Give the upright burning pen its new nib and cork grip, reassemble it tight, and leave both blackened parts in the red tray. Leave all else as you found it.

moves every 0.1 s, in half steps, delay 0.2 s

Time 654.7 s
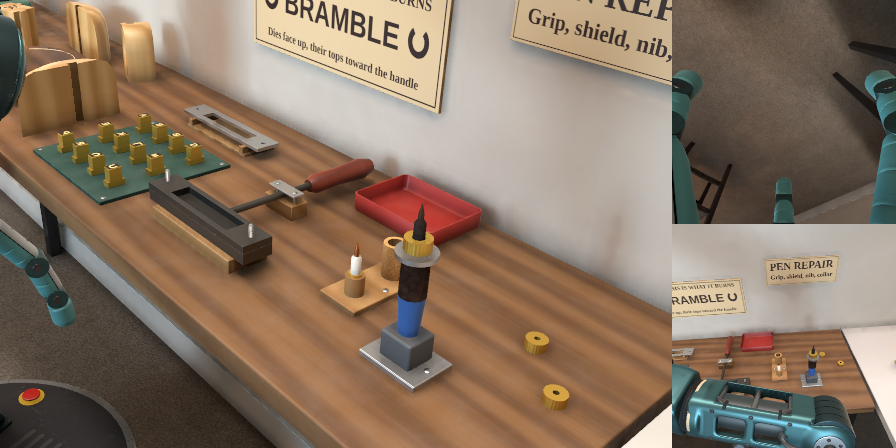C529 R431591369500600500588500453148t500416653i573542653m427542653e414514415

hold
B505500505
B517500517
B533501534
R512504499 B546502548
B554503556
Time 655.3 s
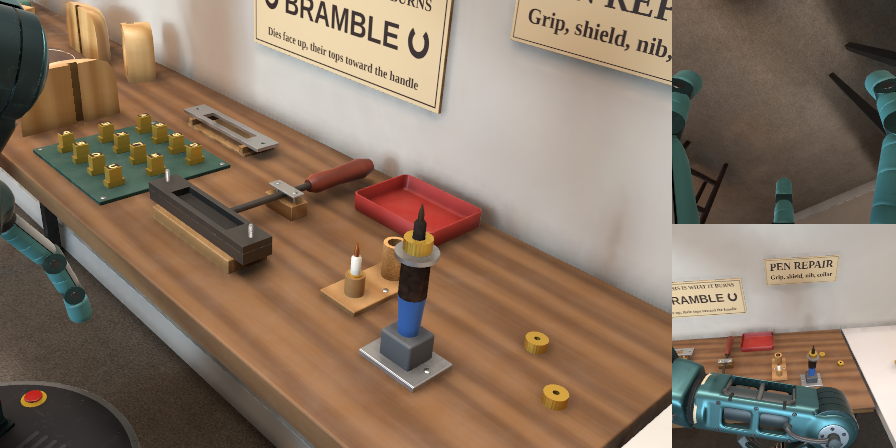C529 R438590369501600500589499455148t500416653i573542653m427542653e418515414

B557503557
B553502552
B543502542
B528501529
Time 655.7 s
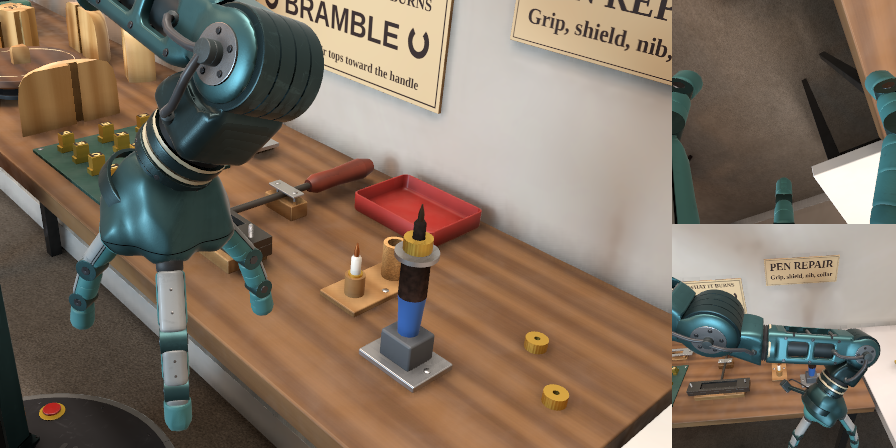C529 R474591373500600500595500469148t500416653i573542653m427542653e448514416

B512500512
R487496499
hold
hold
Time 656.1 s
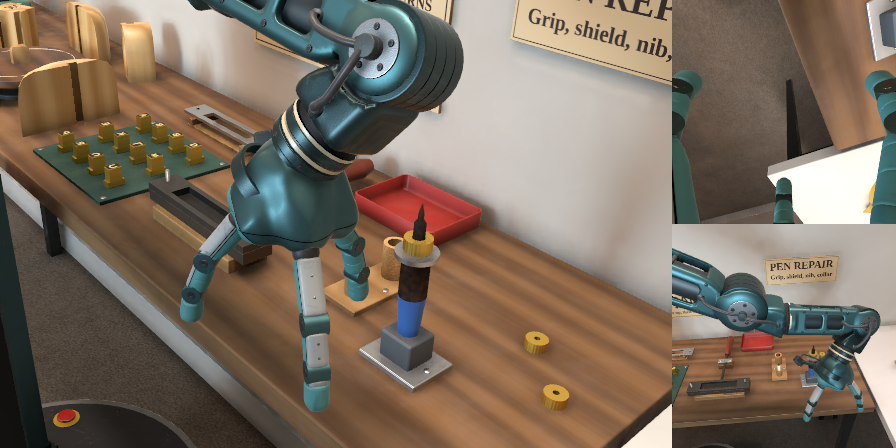C529 R496591379499600500597501477148t500416653i573542653m427542653e466514418

R504500500
hold
hold
hold
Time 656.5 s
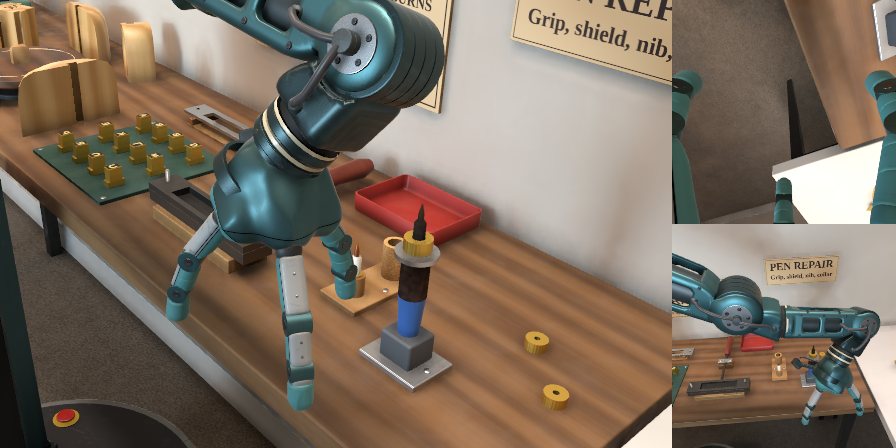C529 R494591378500600500597500477148t500416653i573542653m427542653e465515418

hold
R517482501502490496500t500503500i498499500m502499500
R541468501503478493500t500508500i493496500m507496500
R562454503503466493500t500512500i490494500m510494500
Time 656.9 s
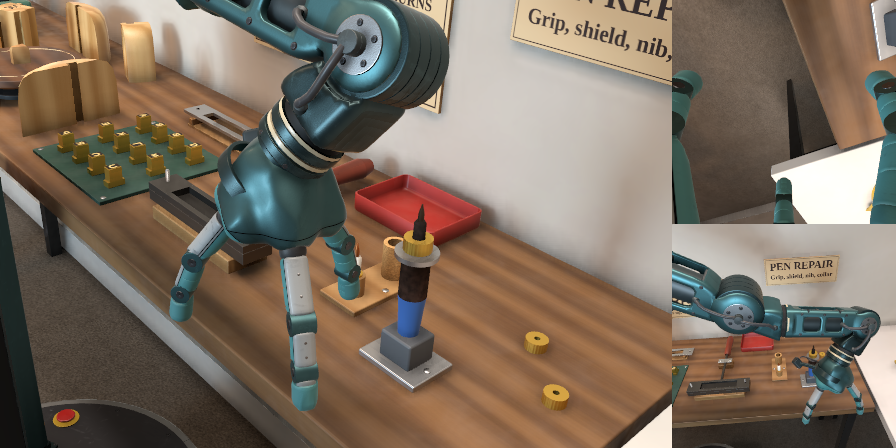C529 R494591378500600500597500478148t500416653i573542653m427542653e466514418

R567446508504460491500t500511500i490494500m510494500
R574434515504450491500t500508500i491495500m509495500
R577432523504444491500t500505500i491495500m509495500
R583430535502432490500t500504500i491495500m509495500
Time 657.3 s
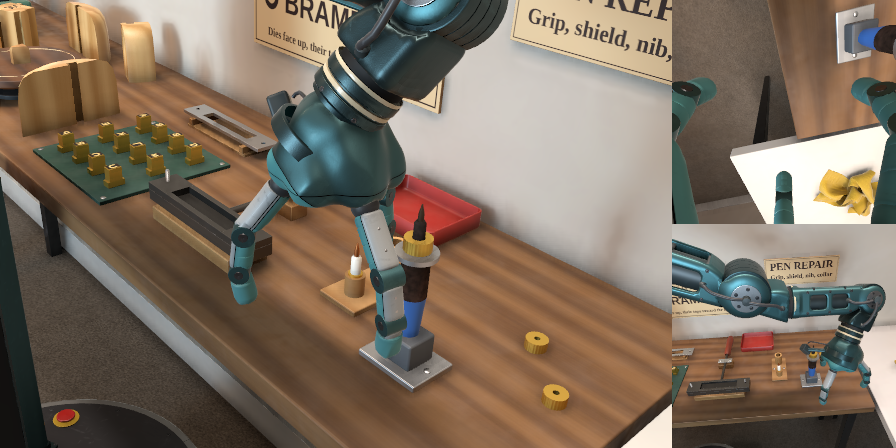C529 R507580379506600504600494503126t500429653i562536653m438536653e471509419

R582436547501422492500t500505500i491495500m509495500
R574454565498408495500t500507500i491495500m509495500
R558474580495400498500t500508500i490494500m510494500
R524498589489404500500t500509500i490494500m510494500
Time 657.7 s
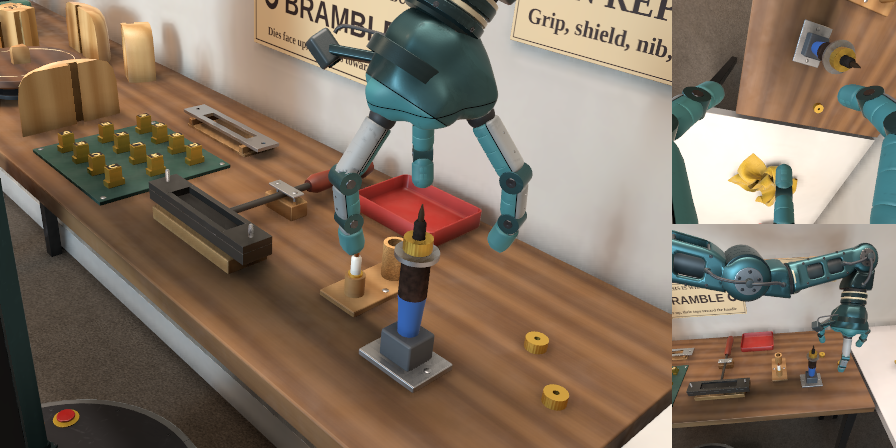C529 R525566387509599509584488553106t500435653i551530653m449530653e478505425

R491512584486414502500t500508500i490494500m510494500
R467518569485432504500t500508500i490494500m510494500
R462514551488450503500t500508500i489494500m511494500
R474508528492472503500t500509500i489494500m511494500
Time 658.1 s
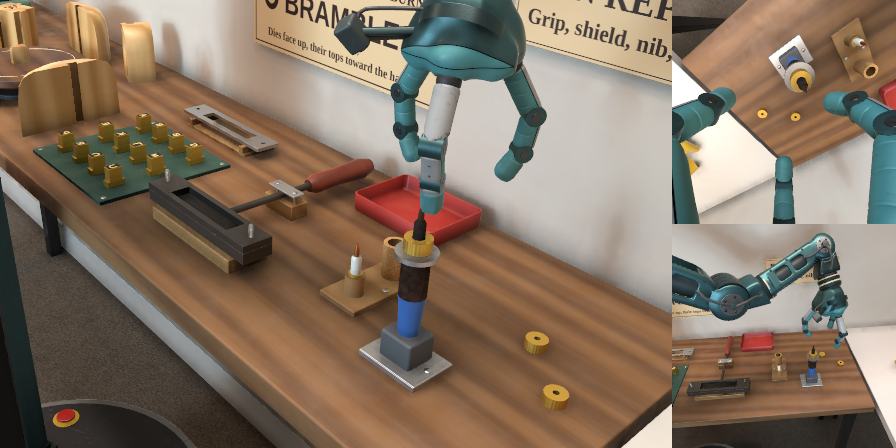C529 R528566405502600505532495594082t500445653i540523653m460523653e475522441

Rt500512500i495497500m505497500
Rt500512500i495497500m505497500
Rt500513500
Rt500504499i492496498m508496498
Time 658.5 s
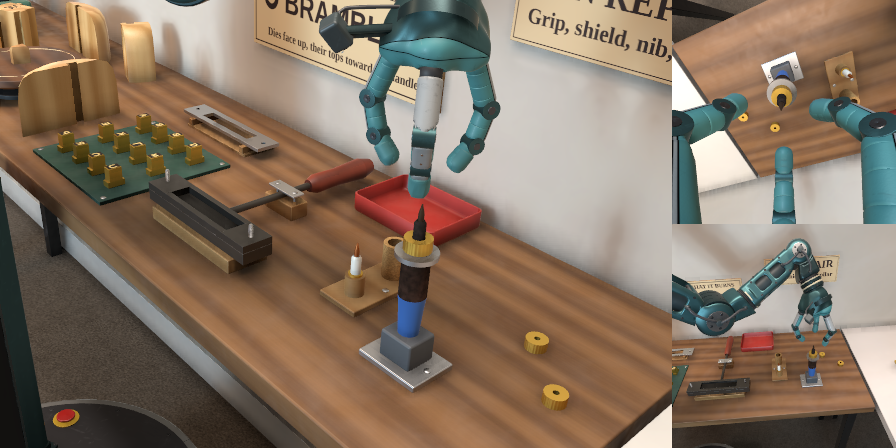C529 R524567410500600500515500599058t500457653i530517653m470517653e468532449

Rt500516494i477487490m523487490
R500506500500510500500t500504500i497498500m503498500
R500524500500532500500t500503501
R503540499500554500500t500499503
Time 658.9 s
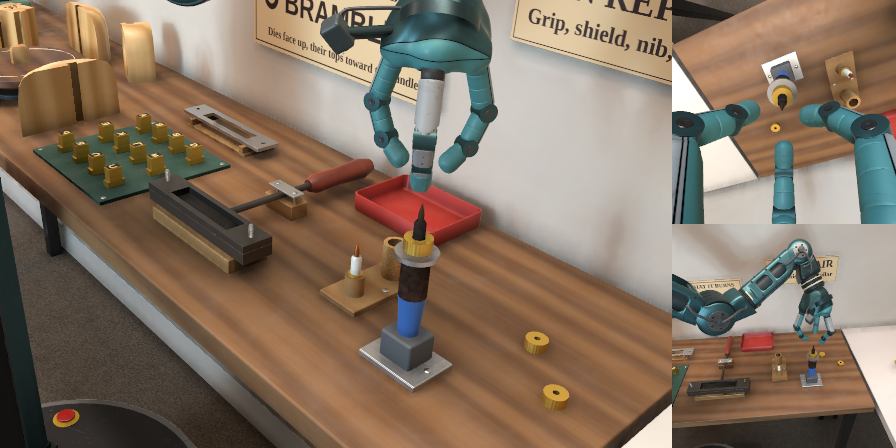C529 R524567410500600500516500599028t500471650i517510649m483510649e468531449

R503550499500574500500t500502500i499499500m501499500
R503552499500586500500t500502500i501501500m499501500
R503552499500590500500
R503546497500578500500
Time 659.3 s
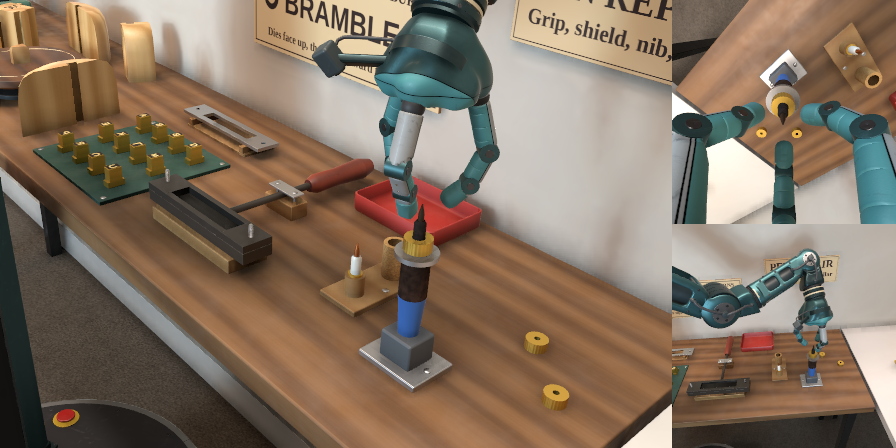C529 R524576410500600500556500583035t500472652i521512652m479512652e472528447

R501538498500556500500
R500526500500534500500
hold
hold
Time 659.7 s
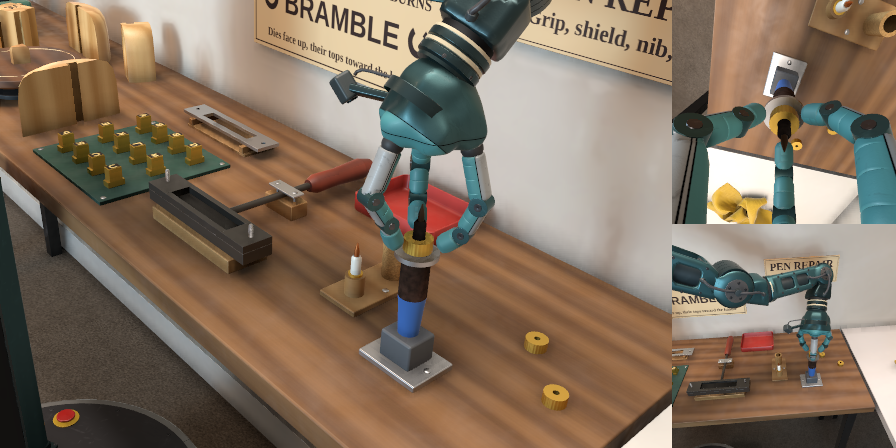C529 R525585409500600500589500546038t500473652i523513652m477513652e480516442

R498500499
hold
Rt500505500i496498500m504498500
hold
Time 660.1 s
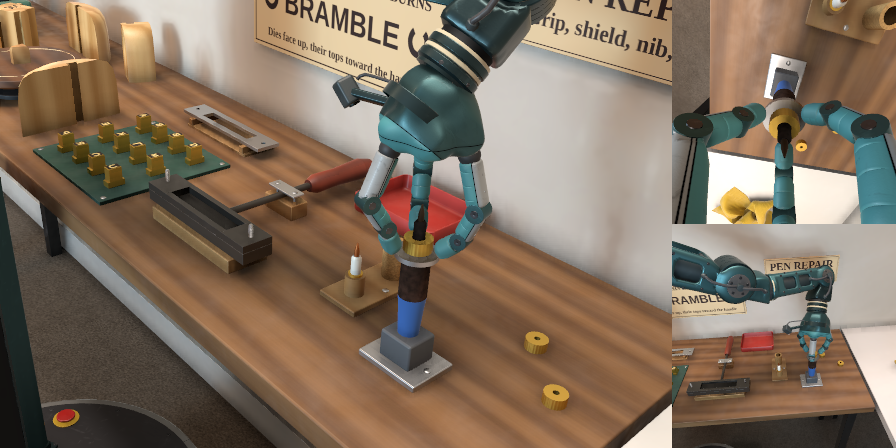C529 R525586409500600500591500543038t500473652i523513652m477513652e481513441

R499502502t500505500
Rt500505500i496498500m504498500
R499500502500494500500t500505500i496498500m504498500
R500500500500484500500t500505500m501499500
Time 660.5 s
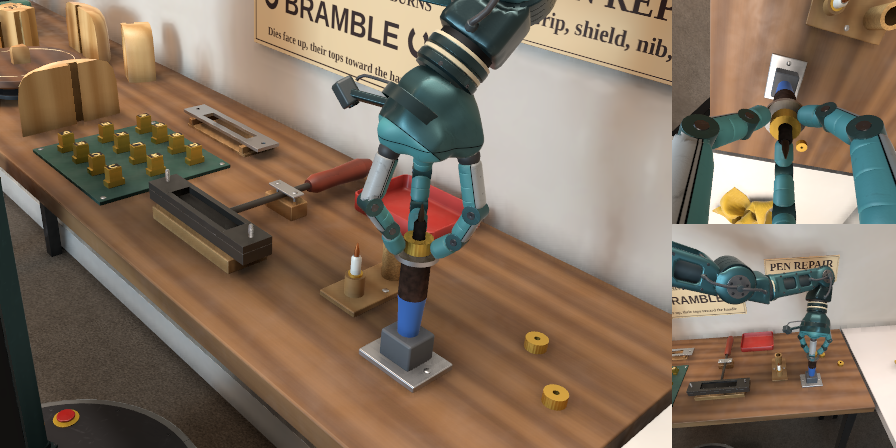C529 R525586409500600500590500543029t500478652i520511652m480511652e481513441

R500500500501460498500t500503499i496498498m505497498
R502500501501426498500t500513493i483490490m518490490
R500500500498402499500t500522488i473484482m528484482
R500500500498394499500t500527484i468482477m532481476
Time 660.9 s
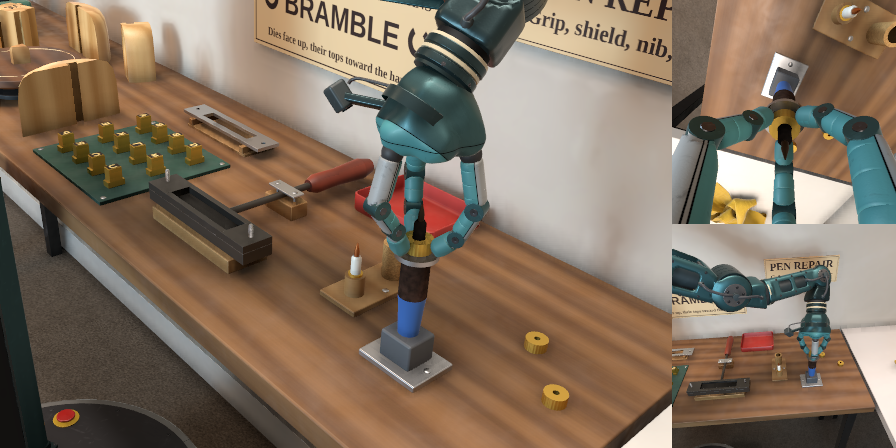C529 R525586409501600501579499561025t500480653i518510652m481511653e479518443

R499498502498392499500t500526485m531482477
R499498502500392500500
R499498502500392500500i470483478
R499498502501392498500
